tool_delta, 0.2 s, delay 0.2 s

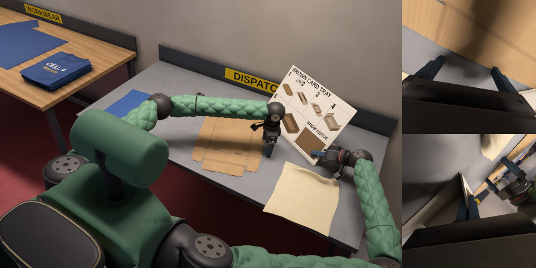R 531 1009 1046, -61 45 65, -78 -49 -39, 3. L 330 1039 1119, -2 100 3, 0 -3 100, 110. Base. Camera 1054, 1 65 76, 100 -2 0

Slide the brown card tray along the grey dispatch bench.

R499505508497500498497 L497497508502498501500 B500500500
